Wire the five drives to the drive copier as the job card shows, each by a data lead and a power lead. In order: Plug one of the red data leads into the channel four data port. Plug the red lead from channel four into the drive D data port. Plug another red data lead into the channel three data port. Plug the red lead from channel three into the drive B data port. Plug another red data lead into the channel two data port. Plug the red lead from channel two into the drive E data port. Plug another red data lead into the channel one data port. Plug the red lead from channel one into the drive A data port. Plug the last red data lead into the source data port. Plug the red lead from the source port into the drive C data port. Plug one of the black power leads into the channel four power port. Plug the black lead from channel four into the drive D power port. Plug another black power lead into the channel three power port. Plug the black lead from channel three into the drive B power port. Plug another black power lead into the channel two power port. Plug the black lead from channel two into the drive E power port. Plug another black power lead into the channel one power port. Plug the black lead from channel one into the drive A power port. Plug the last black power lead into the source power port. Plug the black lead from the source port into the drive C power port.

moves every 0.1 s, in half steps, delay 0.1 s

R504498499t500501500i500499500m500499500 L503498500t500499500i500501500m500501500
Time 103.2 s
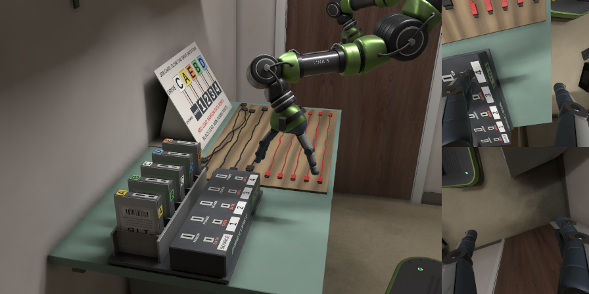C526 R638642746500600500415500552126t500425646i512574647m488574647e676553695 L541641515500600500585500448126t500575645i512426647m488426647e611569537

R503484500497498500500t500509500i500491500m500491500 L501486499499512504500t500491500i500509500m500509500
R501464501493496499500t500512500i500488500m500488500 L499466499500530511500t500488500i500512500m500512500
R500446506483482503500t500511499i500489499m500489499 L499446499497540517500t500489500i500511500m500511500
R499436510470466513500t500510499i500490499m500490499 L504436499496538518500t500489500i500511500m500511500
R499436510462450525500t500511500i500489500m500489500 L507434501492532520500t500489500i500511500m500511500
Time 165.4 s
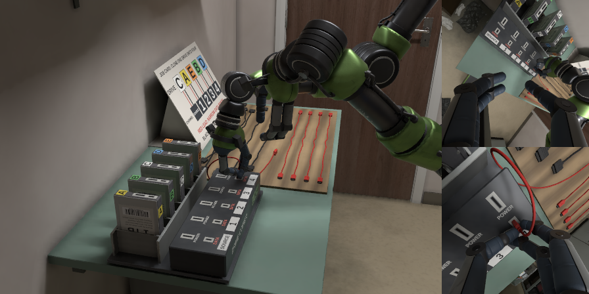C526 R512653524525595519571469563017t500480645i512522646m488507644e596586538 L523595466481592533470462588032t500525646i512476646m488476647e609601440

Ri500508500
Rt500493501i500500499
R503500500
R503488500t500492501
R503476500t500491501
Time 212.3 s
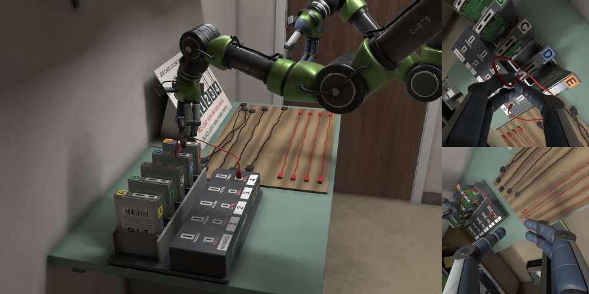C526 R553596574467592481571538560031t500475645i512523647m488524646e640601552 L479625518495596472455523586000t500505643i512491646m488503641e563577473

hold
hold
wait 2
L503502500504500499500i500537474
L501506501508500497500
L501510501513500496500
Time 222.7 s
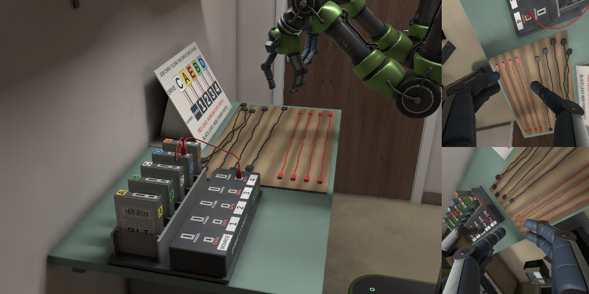C526 R556596586467592481570538560031t500475645i512523647m488524646e656600618 L543604554501600494423505564050t500534645i512467646m488468646e619599519

hold
hold
hold
L512532525506500511500t500495500i500505500m500505500
L518566545513502518500
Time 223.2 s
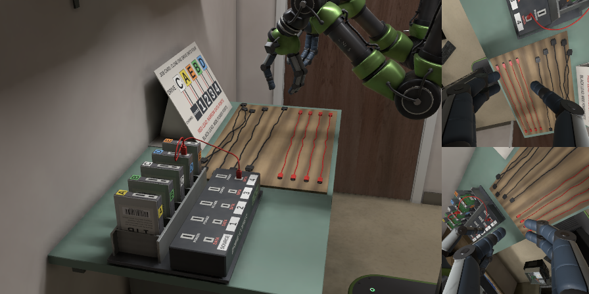C526 R555596585467592481570538560031t500475645i512523647m488524646e656601617 L542604554501600494423505564050t500534645i512467646m488468646e619599519

L525594560516504521500t500495500i500505500
L526602565516506518500t500495500i500505500m500504500
L525608566513508513500t500495500i500505500m500504500
L522612566510508504500t500490497i500508498m500508498
L519616563506510497500t500499500i500502500m500502500
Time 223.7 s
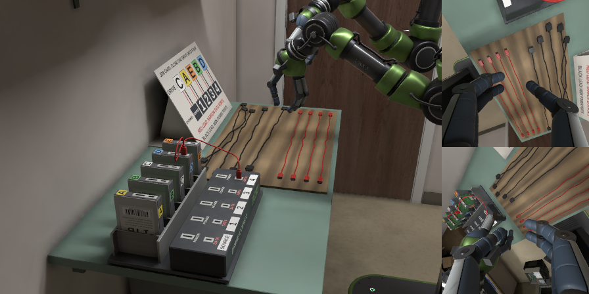C526 R556596585467592481570538561031t500475645i512523647m488524646e656600617 L547625567490599504426490567031t500524645i512476646m488476646e635601513

L516620555501510490500t500490497i500508498m500507498
L513624541497508486500t500503502i500498501m500498501
L507624521494504483500
L500616486490500487500
L489602453489494492500
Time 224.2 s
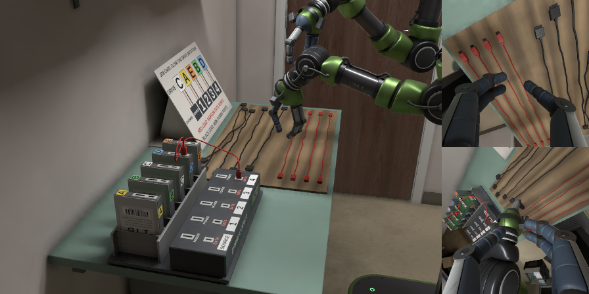C526 R555596585467592481570538560031t500475645i512523647m488524646e656601617 L549650574500600502429498570031t500524646i512477646m488477646e634601514

L482574427486488497500t500501500
L481548420486486500500
L485524438
L492510465
hold
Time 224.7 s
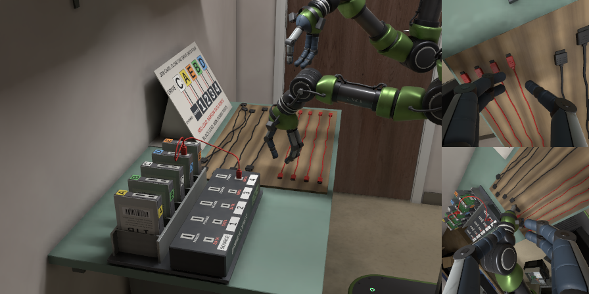C526 R555596585467592481570538560031t500475645i512523647m488524646e656601617 L545660562501600495424505565032t500525646i512476647m488476646e634601513

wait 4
L501498499
R501498499 L500498500
hold
hold
Lt500492500i500516500m500508500
hold
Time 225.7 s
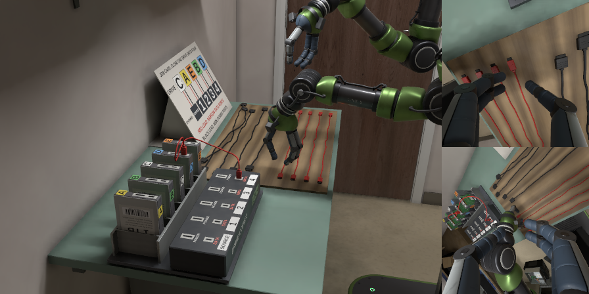C526 R555596585467592481570538560031t500475645i512523647m488524646e656600617 L545661561501600494424505565032t500525646i512476647m488476646e634601513

hold
hold
hold
hold
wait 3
L495516479500498500500
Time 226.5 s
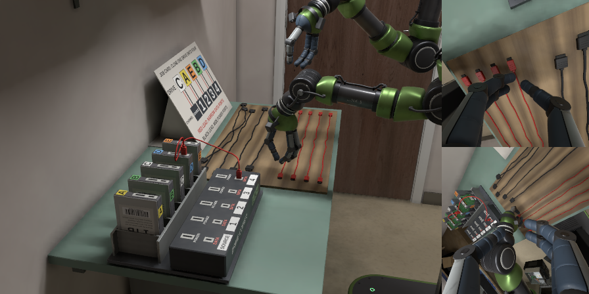C526 R555596585467592481570538560031t500475645i512523647m488524646e656600617 L545661561501600494424505565012t500517646i512492646m488484646e634601513

L490534462
L488544458
L491540466500498500500
L497530480
L500520492
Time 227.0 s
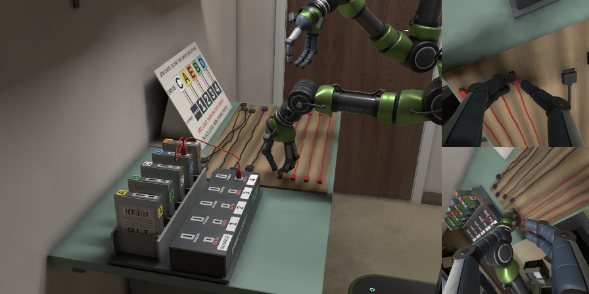C526 R555596585467592481570538560031t500475645i512523647m488524646e656600617 L543667555501600494423505564012t500517646i512492646m488484646e635601513

L501514496
L501512499
hold
Li500499501
R500500500 Li500499502
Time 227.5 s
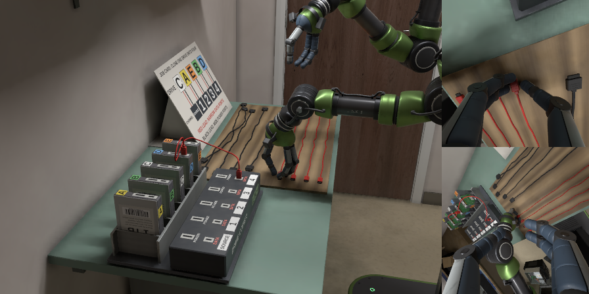C526 R555595585467592481570538561031t500475645i512523647m488524646e656600617 L543669554501600494423505564012t500517646i512492646m488484646e634601513

hold
Li500498503
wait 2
Lt500494500m500505501
Li500498501m500505500
Li500498500m500504500
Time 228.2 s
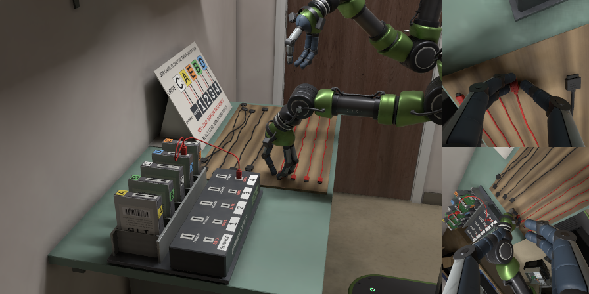C526 R555596585467592481570538560031t500475645i512523647m488524646e655600617 L542669554501600494423505564011t500516646i512492647m488485647e634601513

Lt500497500m500504499
Lt500496499i500498500m500506499
Lt500495498i500499500m500508498
Lt500494498m500510497
Lt500493498i500500502m500511497
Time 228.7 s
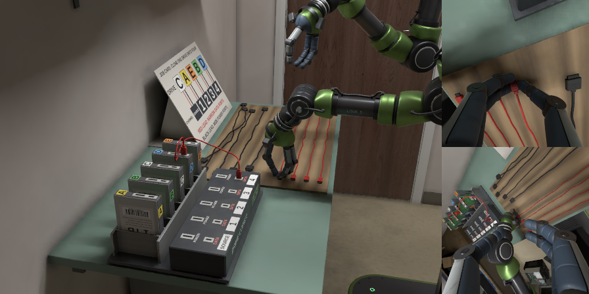C526 R555596585467592481570538560031t500475645i512523647m488524646e655600617 L542669554501600494423505564005t500512646i512491646m488487647e634601513

Lt500493497i500501502m500512495
hold
hold
L504500501
L504494501
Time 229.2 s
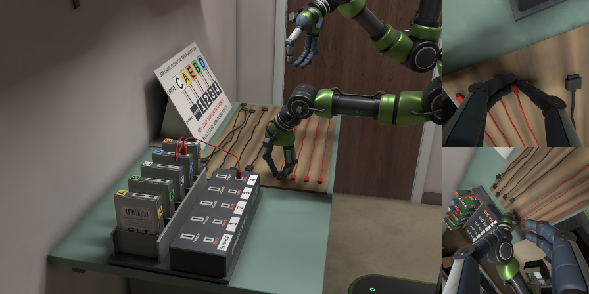C526 R555596585467592481570538561031t500475645i512523647m488524646e655600617 L542669554501600494423505564005t500512646i512492647m488488647e634601513

L504490501
L503482503t500499499i500499499m500501499
L503472506t500498500
L504464510t500497499i500499498m500502498
L506460514t500495499i500499500m500505498
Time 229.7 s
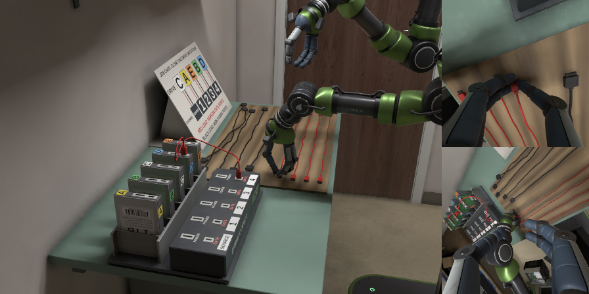C526 R555596585467592481570538560031t500475645i512523647m488524646e655601617 L543667555501600494423505564006t500512646i512492646m488487647e635601513

L507458515t500494498m500507497
L506470511i500500501m500509497
hold
hold
L501496501
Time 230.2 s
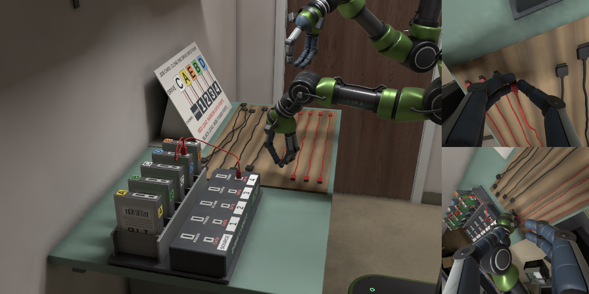C526 R555596585467592481570538560031t500475645i512523647m488524646e655600617 L543660557501600494423505564005t500511646i512491646m488487647e635601513

hold
hold
L501460501503500500500
L501420504506500500500
L503386517518504498500
L505374532535508495500
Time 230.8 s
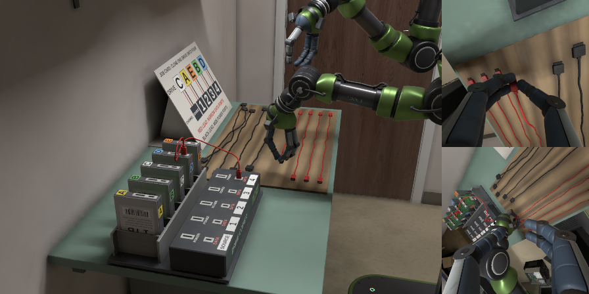C526 R555596585467592481570538560031t500475645i512523647m488524646e655600617 L543655557501600495423504564005t500511646i512492647m488487647e635601513

R504498499 L506380548552514495500
L508390558561518495500
L508400561568520496500
L509404562571518496500
L509408559572516498500
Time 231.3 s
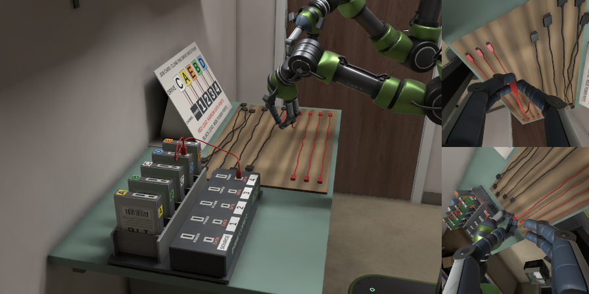C526 R555595585467592481570538560031t500475645i512523647m488524646e656600617 L544632567505596528429484568005t500511646i512492647m488487647e634601513

L511410555571516499500
R506500500 L511416547568512499500
L510426538561510498500
L509450525541506498500
R503498500 L506472514
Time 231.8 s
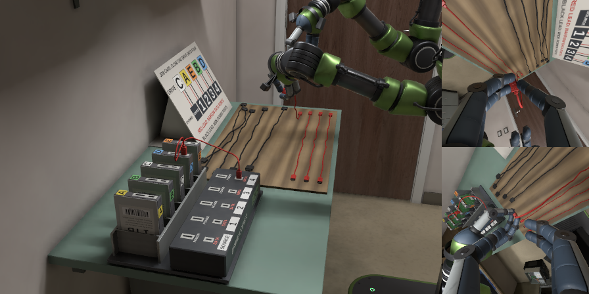C526 R555596585467592481570538560031t500475645i512523647m488524646e656601617 L546614579511573568435454561005t500511646i512492647m488487647e634601513

hold
L503496503504500499500
L503498500503500500500
hold
hold
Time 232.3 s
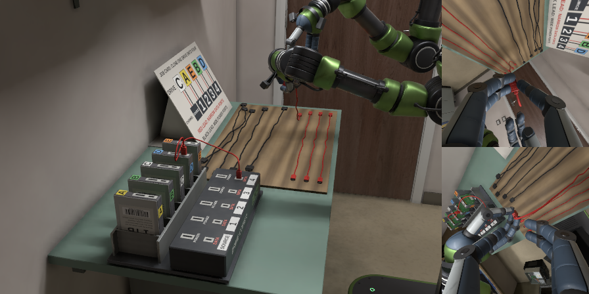C526 R556596585467592481570538560031t500475645i512523647m488524646e656601617 L547611581513565575436448556005t500511646i512492647m488487647e634601513

hold
hold
hold
R497514497
R493528496
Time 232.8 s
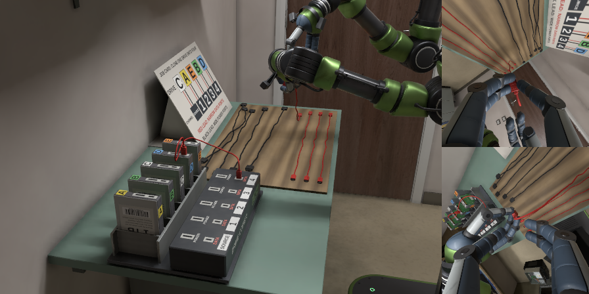C526 R556595585467592481570538560031t500475645i512523647m488524646e656601617 L547611581512565575436448556005t500511646i512492647m488487647e634601513

R490542493
R489546494
R489546494
R489546494
R491542494
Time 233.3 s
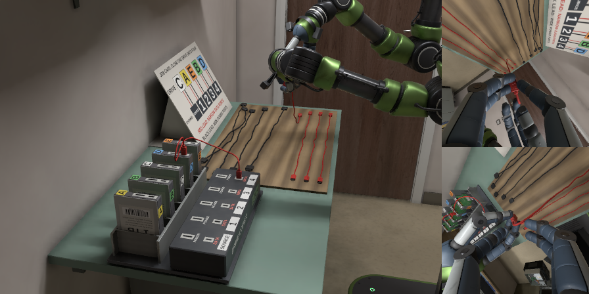C526 R553603584467593481570537561031t500475645i512524647m488524646e658601618 L547611581512565575436448556005t500511646i512492647m488487647e634601513

R493536496
R494526497
R496516499
hold
hold
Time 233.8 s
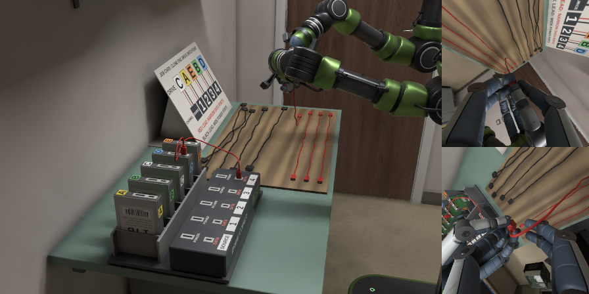C526 R551610583467592481570538560031t500475645i512524647m488524646e659601618 L547611581512565575436448556005t500511646i512492647m488487647e634601513

hold
hold
hold
Rt500505500i500495500m500495500 Lt500500499i500501500m500502500
hold
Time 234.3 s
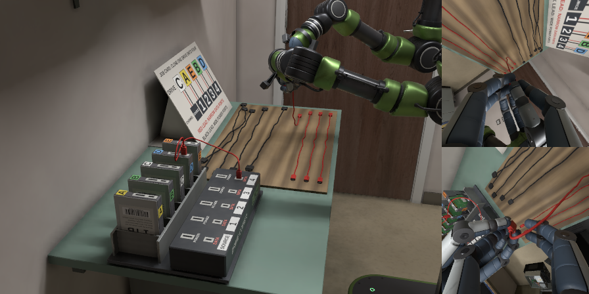C526 R551610583467592481570538560031t500475645i512523647m488524646e659601618 L547611581512565575436448556005t500511646i512492647m488487647e634601513

Rt500505500i500495500m500495500
Rt500505500i500495500m500495500 Lt500498499
Rt500505500i500495500m500495500 Lt500497499
Rt500505500i500495500m500495500 Lt500496499i500499500
Rt500505500i500495500m500495500 Lt500499500
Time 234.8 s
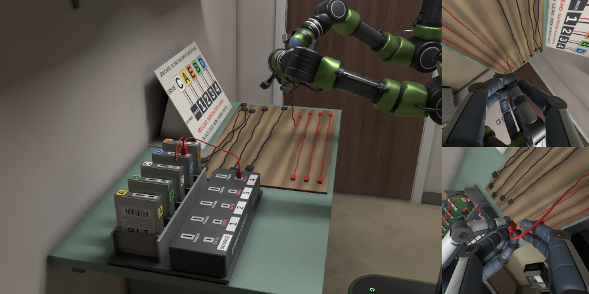C526 R551610583467592481570538560017t500483645i512516647m488517647e659601618 L547611581512565575436448556006t500512645i512492647m488486648e634601513

Rt500505500i500495500m500495500 Lt500498501
Rt500505500i500495500m500494500
Rt500500499i500495500m500493499 Lt500496500i500501500
Ri500495500m500492499 Lt500496499
Ri500494500m500491499 Lt500495498
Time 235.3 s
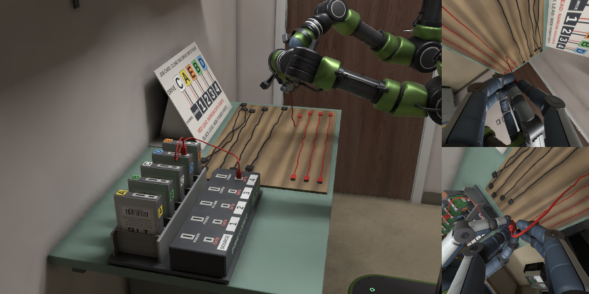C526 R551610583467592481570538561008t500486646i512509647m488514648e659601618 L547611581512565575436448556006t500511647i512491647m488486648e634601513

Ri500494500m500491499
Rt500500501i500494500m500490498
Ri500499499m500489497
Rm500488498 L504500501
Rt500501499 Lt500501498
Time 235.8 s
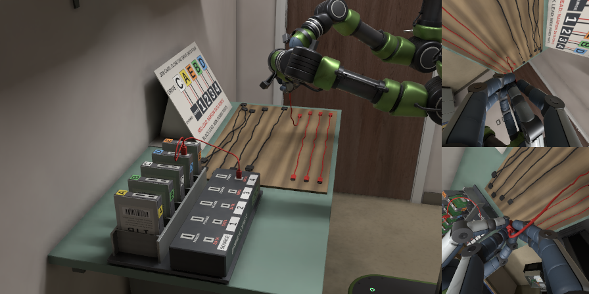C526 R551610583467593481570537561007t500484646i512504647m488511650e659601618 L546611581512565575436448556005t500511646i512491647m488486648e634601513

Rt500506498i500495499m500491496 Lt500503499
Rt500510496i500491497m500488493 Lt500503499m500501500
Rt500512495i500490496m500487493 Lt500499499i500501499
Lt500496499
Rt500510496 Lt500494499
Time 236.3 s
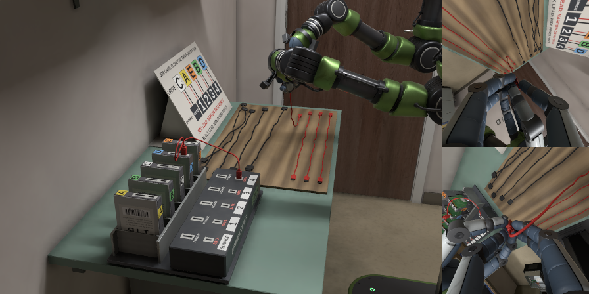C526 R551610583467593481570537561003t500486645i512503647m488509648e659601618 L546610581512565575436448556007t500514645i512492646m488488647e634601513

hold
Lt500497500i500500501
Lt500496500
Lt500495499i500501501
Lt500496499
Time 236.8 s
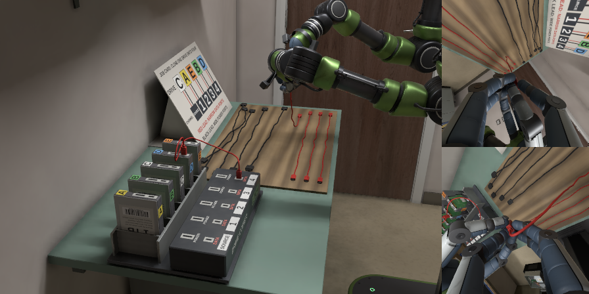C526 R551611583467593481570537561002t500486645i512503647m488509648e660601618 L546610581512565575436448556006t500512646i512492647m488487647e634601513

L503500500t500499500
L501500496t500501500i500499500
L498502487t500503500i500497500m500498500
L495502479t500504499i500496499m500496500
Rt500507497i500493497m500491496 L491504472t500504499i500495499m500494500
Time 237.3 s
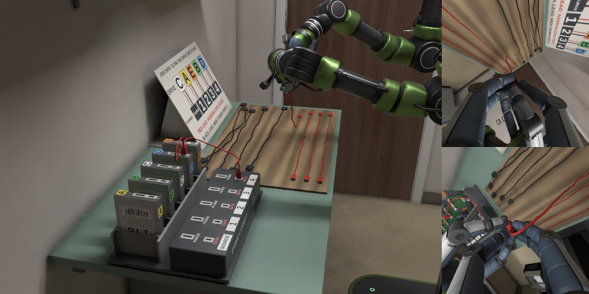C526 R551611583467592481570538561002t500486645i512503647m488508648e659601618 L546610580513565575436448556008t500514647i512490647m488488647e634601513

Rt500506498i500494498m500492497 L488504469t500511499i500487500m500484500
Rt500508497i500493497m500493497 L487502468t500517500i500480500m500475499
Rt500504499i500494498m500499500 L487502468t500523500i500475500m500474499
L488502469t500519500i500479500m500483500
L490504470
